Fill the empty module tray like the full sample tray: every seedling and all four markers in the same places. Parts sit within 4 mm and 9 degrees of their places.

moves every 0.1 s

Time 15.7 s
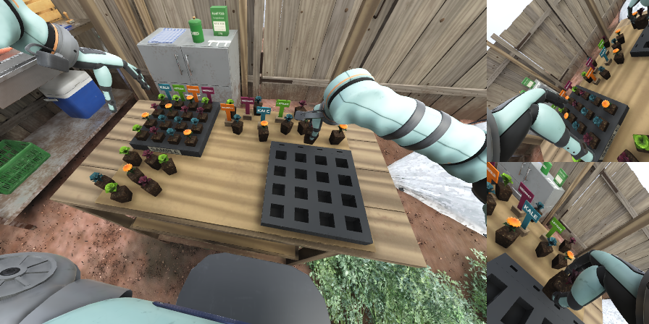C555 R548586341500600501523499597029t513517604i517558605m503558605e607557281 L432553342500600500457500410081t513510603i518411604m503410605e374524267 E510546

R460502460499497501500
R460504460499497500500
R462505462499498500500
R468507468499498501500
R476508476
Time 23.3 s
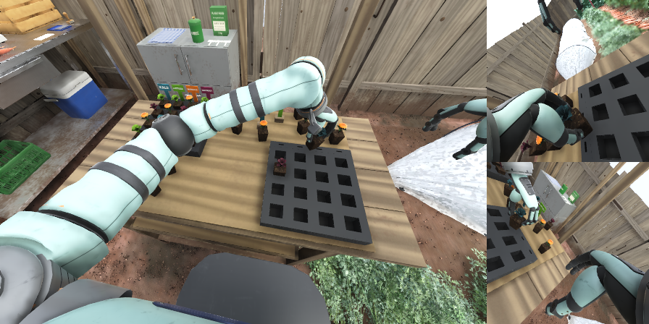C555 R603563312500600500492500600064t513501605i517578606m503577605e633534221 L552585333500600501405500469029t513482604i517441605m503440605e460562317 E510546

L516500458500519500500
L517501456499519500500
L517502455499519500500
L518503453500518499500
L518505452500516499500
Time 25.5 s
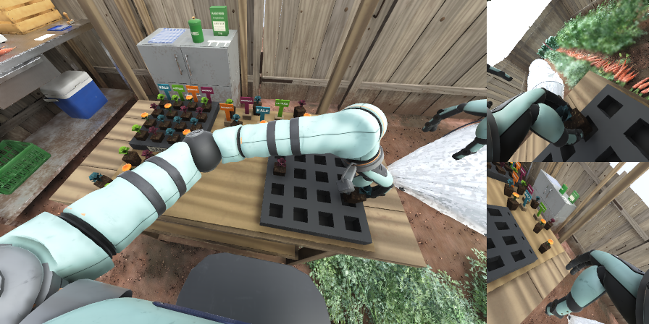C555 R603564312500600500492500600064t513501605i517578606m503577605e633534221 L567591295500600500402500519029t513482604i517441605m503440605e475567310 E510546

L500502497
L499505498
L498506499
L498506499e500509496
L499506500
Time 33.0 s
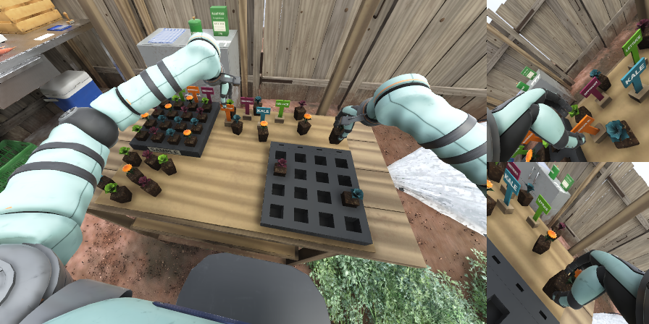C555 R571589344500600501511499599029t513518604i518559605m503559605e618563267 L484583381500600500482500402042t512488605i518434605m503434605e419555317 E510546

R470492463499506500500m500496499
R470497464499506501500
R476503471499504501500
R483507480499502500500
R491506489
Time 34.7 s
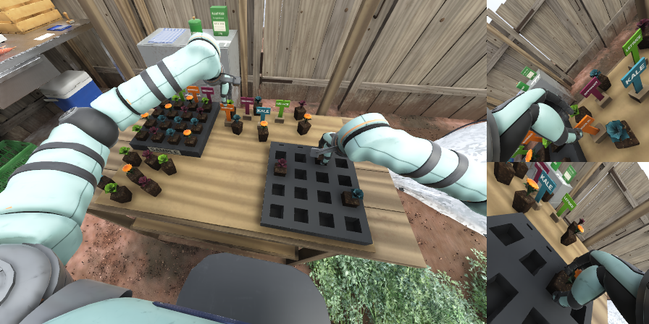C555 R558599329504600498518502598029t513518604i518559605m503559605e616565269 L484583381500600500482500402025t512480605i517442605m503442605e419555316 E510546

R500502499 Lt501493498i500504499m500502499
Lt500499500i501500500m500501500
Lt500496499i500502500m500502500
Lt500494499i500504500m500503500
Lt500501500i500499500m500499500
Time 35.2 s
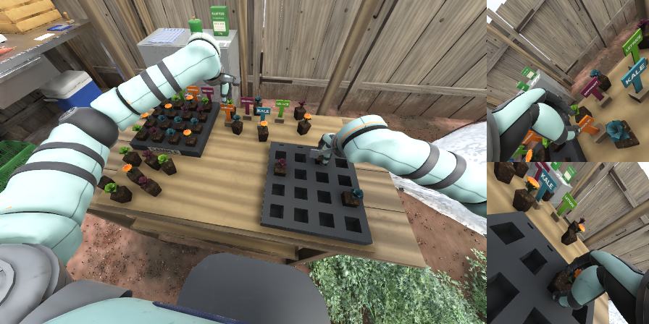C555 R558600329504600498518501598029t513518604i518559605m503559605e617566268 L484583381500600500482500402016t513474603i518445605m503445605e419555317 E510546

Lt500503501i500499500m500499500
hold
R500498499
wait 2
L499503498500499500500t500496500i500503500m500504500
L498509498
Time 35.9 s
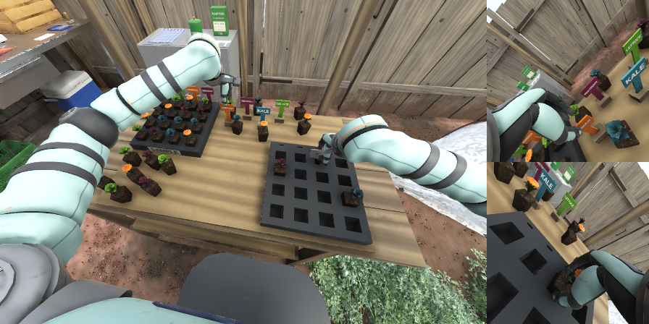C554 R559600329504600498518501598029t513518604i518559605m503559605e617566268 L484584381500600500483500402020t513477605i518444605m503444605e419556316 E510546

L499511499i500503500
L499510499500499500500t500497499i500501500m500501500
L499506498t501492498i500504499m500502499
L500502498t500499500i500499500m500500501
Lt500496499i500502500m500502500
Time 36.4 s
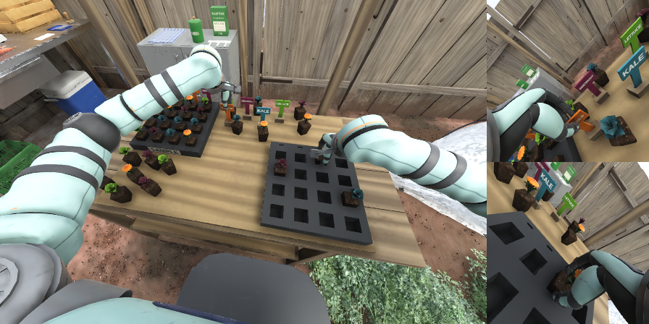C555 R559600329504600498518501598029t513518604i518559605m503559605e617566268 L484589381500600500484500401009t513470603i518448604m503448605e419558316 E510546

Lt500492498i500505499m500503499
L499498499t499503501i500501501m500499500
hold
Lm500498501
Lt501494500i500505500m500505501
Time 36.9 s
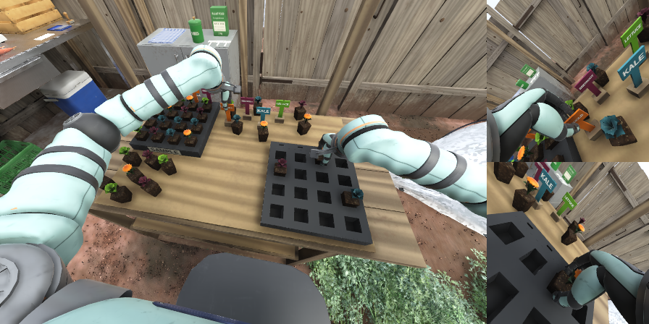C555 R559600329504600498518501598029t513518604i518559605m503559605e617566268 L484589381500600500484500401011t512472604i518448606m503448605e419558316 E510546

Lm500505500
Li500506499m500506500
Li500504498m500503499
Lt501495498i499507497m500503499
Lt501492497i499509497m500504499
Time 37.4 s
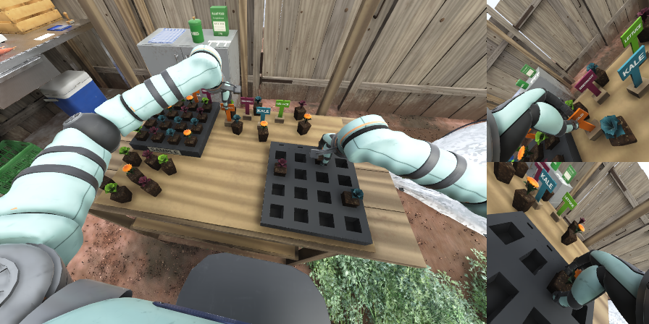C555 R559600329504600498518501598029t513518604i518559605m503559605e617566268 L484589381500600500484500401000t513467604i518454605m503453606e419558316 E510546

Lt501491496i499507497m500505498
Lt501489496i500508498m501505498
Lt501487495i500508497
Lt501485494m501504498
hold
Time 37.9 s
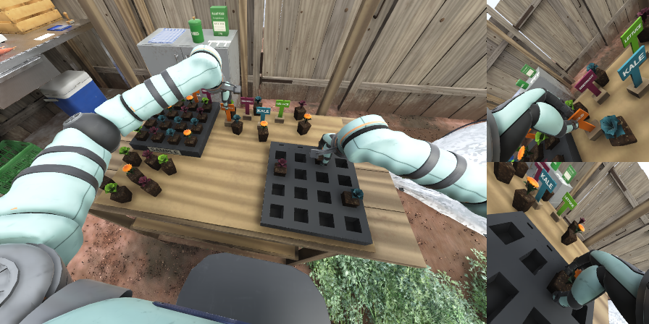C555 R559600329504600498518501598029t513518604i518559605m503559605e617566268 L484589381500600500484500401000t513466604i518456605m504455605e419558316 E510546

hold
R500499499499500500500t500505499i500496499m500498499 L500498499499500500500
Rt500501500i500499500m500499500 L500496499
Rt500499500i500501500m500501500 L500489498
R499498499t500499500i500502500m500502500 L500480498
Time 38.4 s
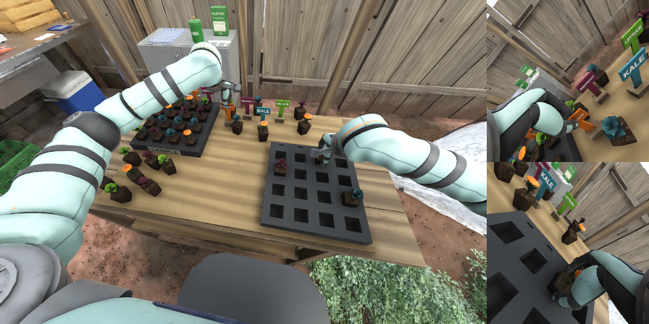C555 R559600329504600497518502598031t513516604i518559605m503559605e616566268 L484588381500600499484499401000t513466604i518455605m504454605e419557316 E510546

R499496499t500499500i500503500m500503500 L500468499
R500493499t500498500i500503500m500503500 L501458498
R500483498t500492500i500509500m500508500 L512458492500501500500
R501474498t500487500i500513500m500513500 L525464485
R510466495500498500500t500488500i500513500m500513500 L536474480501500500500
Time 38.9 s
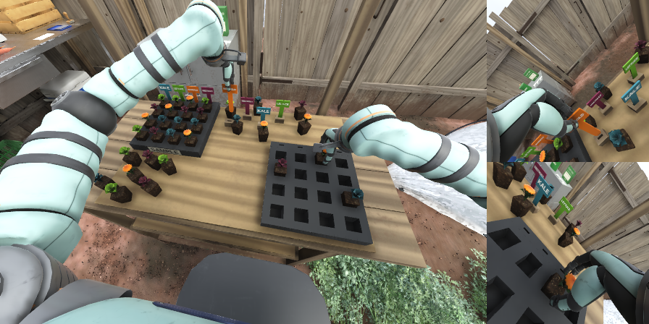C555 R559594329504600497518502598048t513508604i518569606m503569605e617561270 L489568378500600499483499401000t513466604i518455605m504454606e424547319 E510546

R520462491500496501500m500509500e515480486 L542484476501500500500
R529465487501495501500 L545491474
R536470485501494501500 L546494474501501500500
R539473484500493501500 L546496475501501499500
R539476483500493501500 L545499475
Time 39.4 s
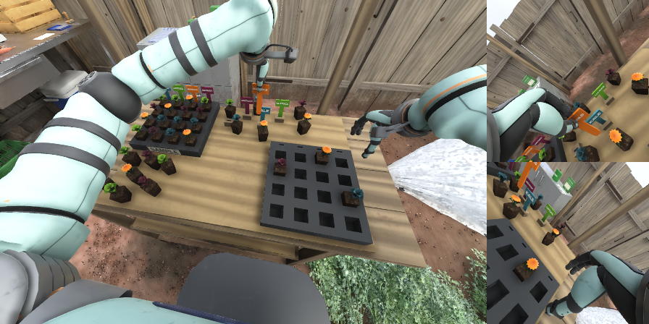C555 R575576322502600498508501600064t512501604i518577605m503577605e628550253 L514563365500600501482501402000t513466604i518455605m504454606e440541321 E510546

R539479483500493501500e515486456 L544501475501500499500
R540480483500493501500e512487455 L543503475
R541481483500493501500 L543504475501501500500
R539483484500494500500 L544505475
R532486487501496500500 L544506475501501499500
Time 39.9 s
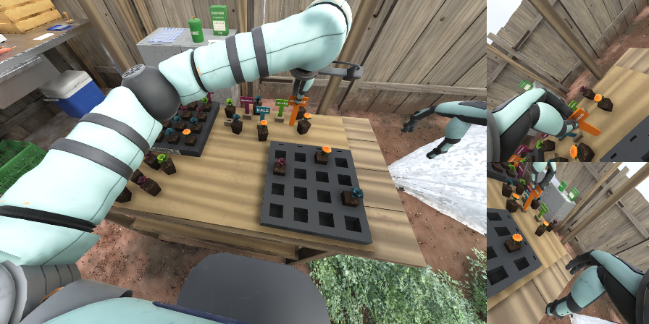C555 R597566314500600499495501600064t512501604i518577605m503577605e634539228 L539566351500600502482502402000t513466604i518455605m504454606e461538319 E510546

R522490490500498500500 L542509475
R511494494500499499500 L540512476
L536515479501500499500
L524518486
L512518492
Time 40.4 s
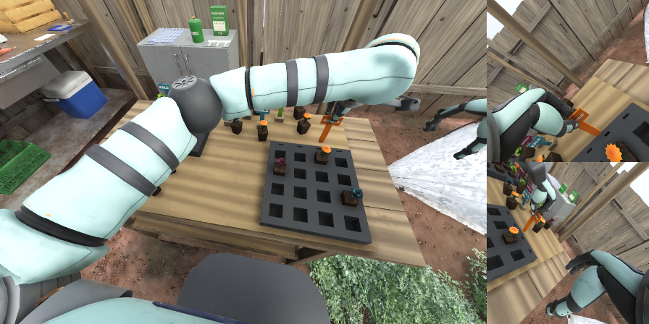C555 R603564312500600500492500600064t512501604i518577605m503577605e633536222 L559574340500600504481504402000t513466604i518455605m504454606e479541312 E510546

L503512496
L499505498
R499498498 L498501499
hold
L499499499
